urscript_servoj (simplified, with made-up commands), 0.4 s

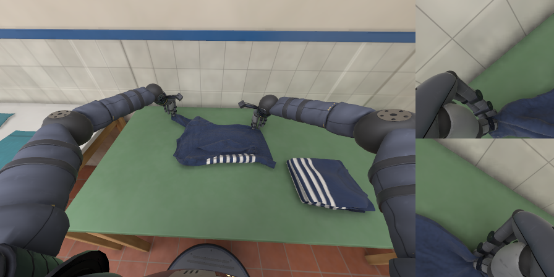R joints 95 22 -116 63 -107 49 -118, 728 -168 27, -3 1 -100, 99 -14 -4, 0, tips 15 40 125, 22 51 126, 6 49 126, -13 47 122, -28 49 109. L joints 85 35 -94 56 70 -45 32, 763 287 49, 7 0 -100, -100 -1 -7, 0, tips 18 -40 126, 23 -53 126, 8 -50 127, -13 -47 121, -27 -49 109. Torso joints 607. Head 7 46. Camera 130 10 520, 69 8 -72, 12 -99 0
right: servoj([1.6516, 0.3821, -2.0284, 1.0948, -1.8630, 0.8570, -2.0585])
right: rq_move(255)
right: set_thumb([0.015, 0.040, 0.125])
right: set_index([0.022, 0.051, 0.126])
right: set_middle([0.006, 0.049, 0.126])
right: set_ring([-0.013, 0.047, 0.122])
right: set_little([-0.028, 0.049, 0.109])
left: servoj([1.4833, 0.6025, -1.6471, 0.9798, 1.2185, -0.7808, 0.5633])
left: rq_move(255)
left: set_thumb([0.018, -0.040, 0.126])
left: set_index([0.023, -0.053, 0.126])
left: set_middle([0.008, -0.050, 0.127])
left: set_ring([-0.013, -0.047, 0.121])
left: set_little([-0.027, -0.049, 0.109])
set_torso([0.607])
set_head([0.1217, 0.7980])

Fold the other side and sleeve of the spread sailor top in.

right: servoj([1.6547, 0.3849, -2.0283, 1.1001, -1.8632, 0.8588, -2.0569])
right: rq_move(254)
right: set_thumb([0.019, 0.075, 0.107])
right: set_index([0.019, 0.031, 0.117])
right: set_middle([0.005, 0.038, 0.120])
right: set_ring([-0.013, 0.048, 0.122])
right: set_little([-0.028, 0.050, 0.109])
left: servoj([1.4820, 0.6059, -1.6420, 0.9821, 1.2156, -0.7644, 0.5562])
left: set_thumb([0.019, -0.076, 0.107])
left: set_index([0.019, -0.034, 0.117])
left: set_middle([0.005, -0.038, 0.120])
